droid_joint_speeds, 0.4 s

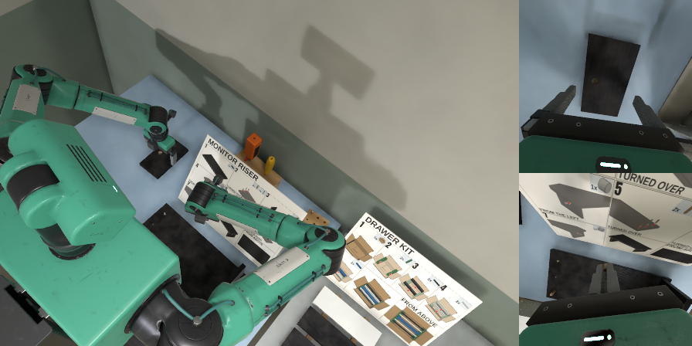R joints 71 17 -111 111 53 -72 81, 413 13 133, 14 5 -99, 40 -92 1, 6. L joints 53 53 -88 94 64 -64 50, 516 331 56, 0 -1 -100, 5 -100 1, 110. Torso joints 848. Base. Camera 14 -324 1378, 45 22 -86, 63 -77 14

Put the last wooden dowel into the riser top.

[-0.23, -0.57, -0.01, -0.42, -0.07, -0.09, 0.18, 1.00, 0.00, 0.00, 0.00, 0.00, 0.00, 0.00, 0.00, 0.00, -0.001, 0.000, 0.000, 0.000]
